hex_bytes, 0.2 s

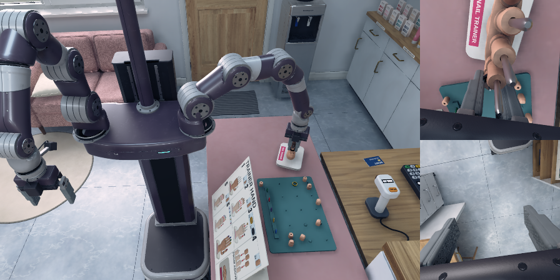R -471 696 472, 0 100 0, 100 0 4, 94. L 355 963 914, -1 100 0, 94 1 -33, 21. Base. Camera 1105, -2 70 71, 100 3 0

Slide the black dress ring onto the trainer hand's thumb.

8008008008008008000008088048A9800800800FFF800800800
